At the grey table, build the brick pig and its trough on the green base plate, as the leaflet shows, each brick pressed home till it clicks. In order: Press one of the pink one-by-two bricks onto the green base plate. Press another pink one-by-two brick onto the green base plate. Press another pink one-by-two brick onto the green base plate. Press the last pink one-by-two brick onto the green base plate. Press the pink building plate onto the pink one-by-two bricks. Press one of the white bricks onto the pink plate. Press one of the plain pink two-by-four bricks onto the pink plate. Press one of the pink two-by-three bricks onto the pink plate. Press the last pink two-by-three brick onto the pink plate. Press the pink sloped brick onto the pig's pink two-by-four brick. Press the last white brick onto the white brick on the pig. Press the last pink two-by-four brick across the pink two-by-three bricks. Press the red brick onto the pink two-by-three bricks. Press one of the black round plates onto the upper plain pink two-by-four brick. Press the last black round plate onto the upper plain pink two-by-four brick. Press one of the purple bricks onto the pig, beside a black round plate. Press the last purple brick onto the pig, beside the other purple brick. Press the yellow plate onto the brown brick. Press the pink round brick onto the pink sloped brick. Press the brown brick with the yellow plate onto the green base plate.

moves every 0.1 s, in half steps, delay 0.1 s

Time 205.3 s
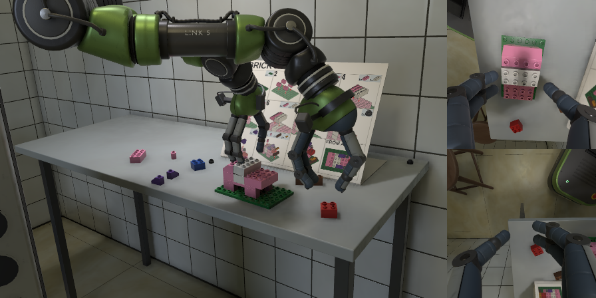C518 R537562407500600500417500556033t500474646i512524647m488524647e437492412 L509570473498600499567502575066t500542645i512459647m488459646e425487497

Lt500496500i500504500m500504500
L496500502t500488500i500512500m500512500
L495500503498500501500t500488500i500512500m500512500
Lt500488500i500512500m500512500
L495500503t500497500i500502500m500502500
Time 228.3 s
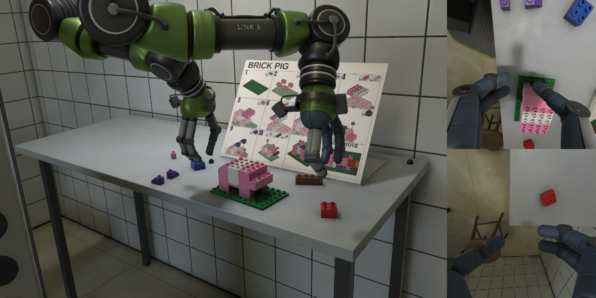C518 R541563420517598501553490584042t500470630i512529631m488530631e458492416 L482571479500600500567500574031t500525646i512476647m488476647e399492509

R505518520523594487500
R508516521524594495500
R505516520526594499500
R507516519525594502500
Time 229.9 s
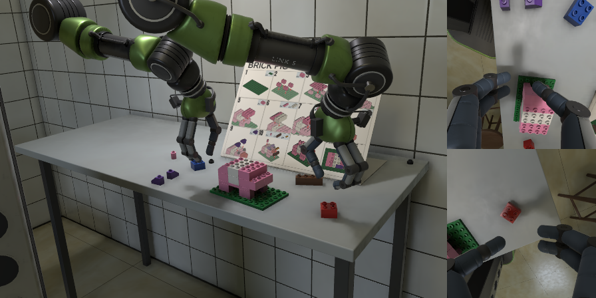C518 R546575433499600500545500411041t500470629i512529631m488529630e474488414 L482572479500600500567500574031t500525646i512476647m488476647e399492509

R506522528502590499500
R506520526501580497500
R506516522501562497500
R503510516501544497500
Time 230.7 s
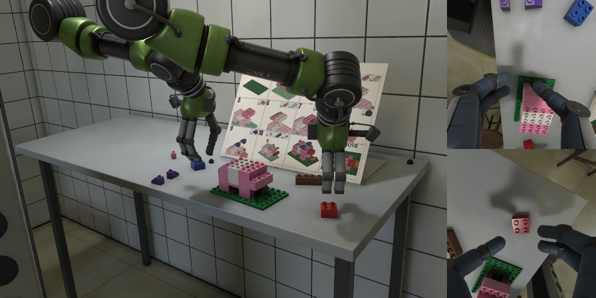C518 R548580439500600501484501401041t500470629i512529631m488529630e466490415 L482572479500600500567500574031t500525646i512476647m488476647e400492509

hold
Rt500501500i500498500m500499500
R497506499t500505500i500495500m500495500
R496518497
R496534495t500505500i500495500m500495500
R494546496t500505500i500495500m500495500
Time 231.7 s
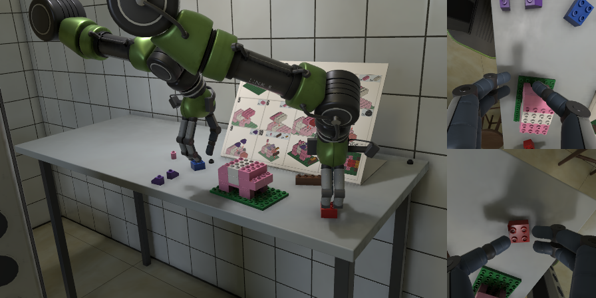C518 R547589438499600501484501401027t500477629i512522630m488522630e470489415 L482572479500600500567500574031t500525646i512476647m488476647e399492509

Rt500506497i500495498m500495498
Rt500499501i500500501m500500501
Rt500498502i500501501m500500501
hold
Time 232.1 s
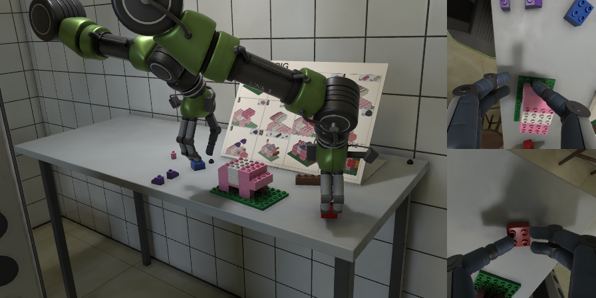C518 R547591438499600501484501401019t500482627i512518629m488519629e471489415 L482572479500600500567500574031t500525646i512476647m488476647e399492509

Rt500504501i500496501m500496501
Ri500495500
Rt500505500i500495500m500495500
Rt500501500i500499500m500499500
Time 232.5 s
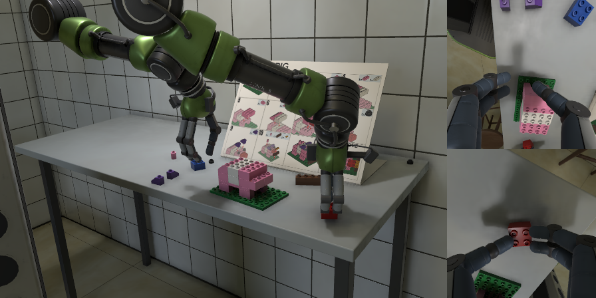C518 R547591438500600501484501401018t500482630i512517631m488517631e471489415 L482572479500600500567500574031t500525646i512476647m488476647e399492509

Rt500504497i500497498m500497498
hold
Rt500505497i500496498m500497498
Rm500497499
Rt500504498
Rt500505498i500496499m500496499
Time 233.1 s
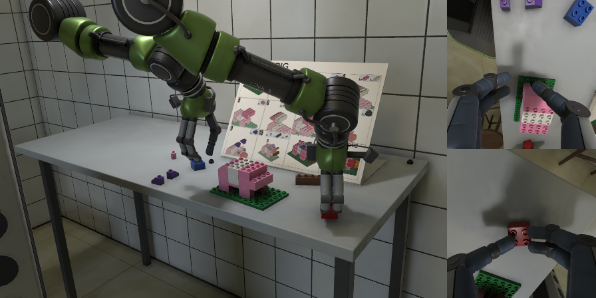C518 R547591438500600501484501401015t500484629i512515630m488515630e471489415 L482572479500600500567500574031t500525646i512476647m488476647e400492509

hold
hold
Rt500507497i500495498m500495498
hold
Rt500508496i500494497m500494497
hold
Rt500509495i500493497m500493497
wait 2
Rt500511494i500492496m500492496
R500498500
R500496500
R500494500
R498484501
R495472503500498500500
R484456512500486500500
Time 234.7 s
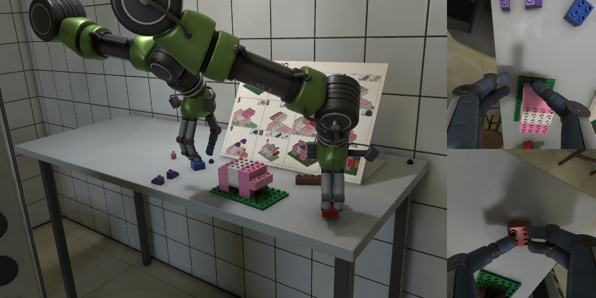C518 R547589438499600501484501401014t500484629i512516631m488516631e471489415 L482572479500600500567500574031t500525646i512476647m488476647e399492509

R467444524498470501500
R444440540498446501500
R428442554497424499500
R416448561497410499500
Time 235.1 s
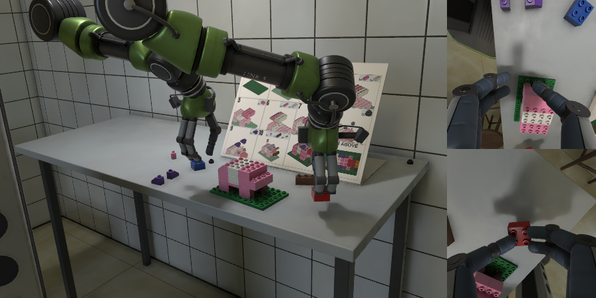C518 R542581442499600500502500400014t500484629i512516631m488516631e465491415 L482572479500600500567500574031t500525646i512476647m488476647e399492509

R413452565498404501500
R414458562496410502500
R421464557498418501500
R433474549498436501500
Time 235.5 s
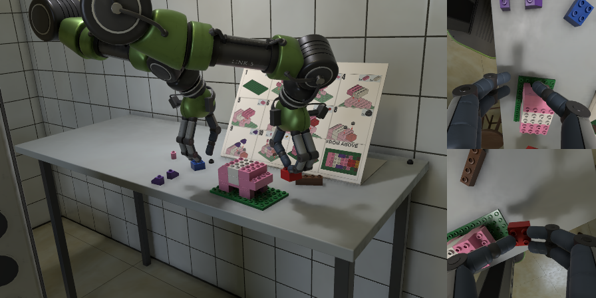C518 R529574452501600498551498414014t500484629i512516631m488516631e458492416 L482572479500600500567500574031t500525646i512476647m488476647e400492509

R447486538498454501500
R461500529500472500500
R471514523t500511493i500491495m500491495
R477524517501494502500
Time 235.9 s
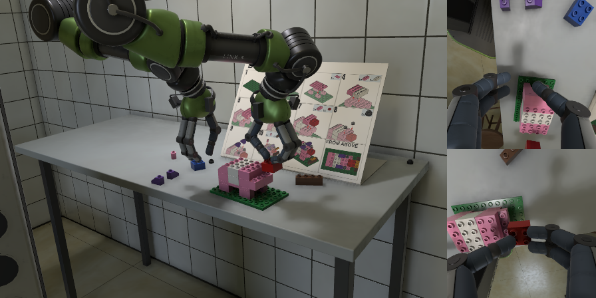C518 R520572458502600497571497430014t500484629i512516631m488516631e455492416 L482572479500600500567500574031t500525646i512476647m488476647e400492509

R482526513
R489518510
R494510505
hold
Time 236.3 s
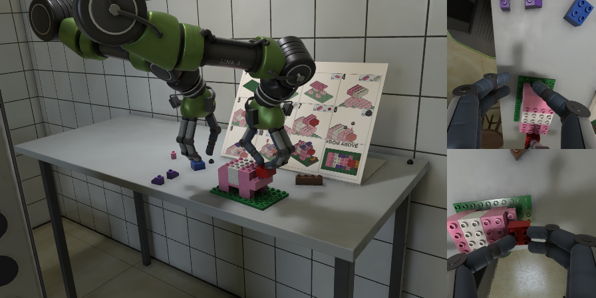C518 R518576460501600497572498431014t500484629i512515630m488515630e455492417 L482572479500600500567500574031t500525646i512476647m488476647e400492509

hold
hold
R496498502498498505500
R495498504494498511500
R495498504494498511500
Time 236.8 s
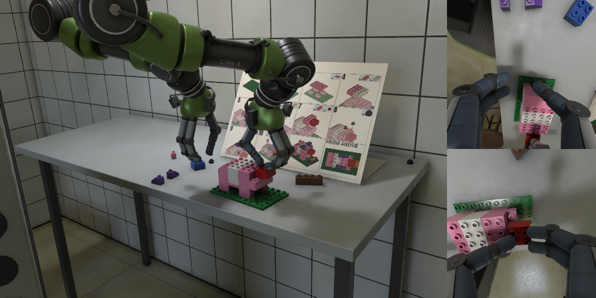C518 R518576460500600497572498431014t500484629i512515630m488515630e455492417 L482572479500600500567500574031t500525646i512476647m488476647e400492509

R497500504497500508500
R496504500
R497504499
R497506499
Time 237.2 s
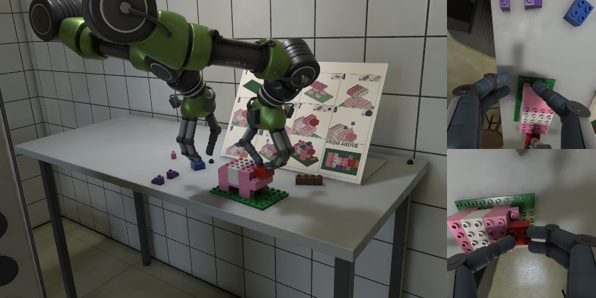C518 R517576461495600495573500431014t500484629i512515630m488515630e458492418 L482572479500600500567500574031t500525646i512476647m488476647e400492509

R498506501
R498508501
R498512501
R498514501
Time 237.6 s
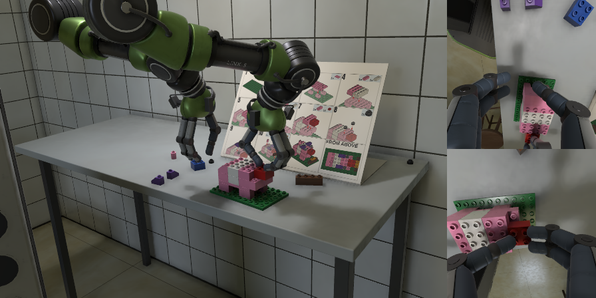C518 R517577461495600495572501431014t500484629i512516630m488516630e459491419 L482572479500600500567500574031t500525646i512476647m488476647e400492509

R497512499
R497510499
hold
hold
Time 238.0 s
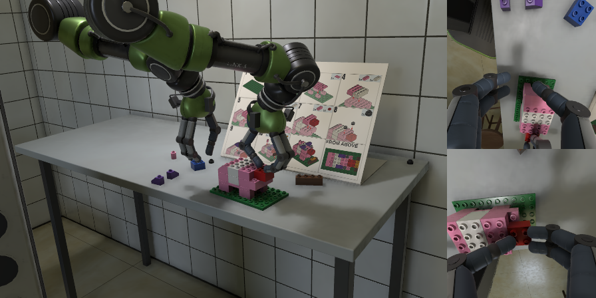C518 R517578461495600496573501431015t500484628i512516630m488516630e459491419 L482572479500600500567500574031t500525646i512476647m488476647e400492509

hold
R498506501
R498502501
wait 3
R497500499t500508497i500493497m500493497 L491500509500498500500
R497498499t500503499i500497499m500497499 L481500520500494500500
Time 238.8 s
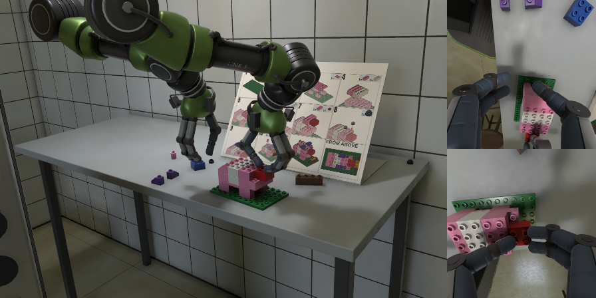C518 R517578461495600495573501431015t500484628i512516630m488516630e459491419 L482572479500600500567500574031t500525646i512476647m488476647e400492509

R497494499t500499500i500501500m500501500 L463500539500486500500
R497492499t500498500i500502500m500502500 L448498558500478500500
R498482501t500496500i500504500m500504500 L429498580500468500500
R495474503t500492500i500508500m500508500 L413498598502458499500
